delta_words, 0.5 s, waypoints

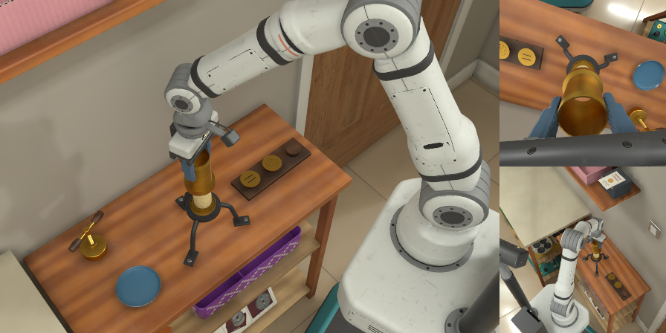R -102 965 706, 0 100 0, -46 0 -89, 52. Base. Camera 1221, 0 81 59, 100 -1 0

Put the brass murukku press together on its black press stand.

R right 2 down 31 near 1 tipaway 0 close 6 B500500500
